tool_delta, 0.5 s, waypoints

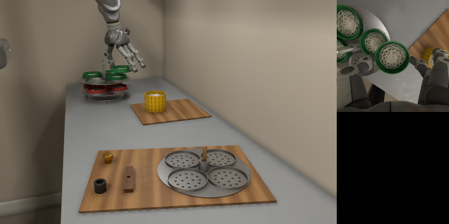R -226 250 1388, 11 98 15, 84 -1 -55, 91, tips 0 -60 176, 30 108 170, 0 54 178, -30 107 169. Base. Camera 434, 0 33 94, 100 1 0

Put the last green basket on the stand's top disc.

R446396498503499493485t500504500i500500500m500494500r500500500 B500500500
